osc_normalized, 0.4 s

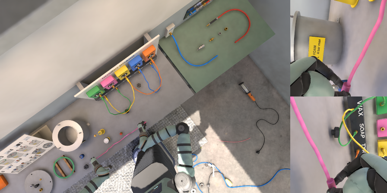R 463 -218 64, 7 -55 -83, 100 6 5, 2, tips 12 29 104, 13 49 105, 6 38 53. L 464 290 64, 8 56 -83, -100 7 -5, 2, tips 12 -28 105, 13 -48 105, 5 -38 53. Base. Camera 561 -317 1323, 6 -3 -100, -59 -81 -1

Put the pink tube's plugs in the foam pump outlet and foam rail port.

[0.050, -0.062, 0.344, -0.017, 0.053, 0.344, 1.00, -0.007, 0.004, 0.000, 0.002, -0.006, 0.001, 0.000, 0.000, 0.000, 0.032, -0.156, 0.366, 0.016, 0.054, -0.343, 1.00, -0.009, -0.006, -0.006, 0.000, 0.004, -0.002, 0.000, 0.000, 0.000, 0.000, 0.000, 0.000]
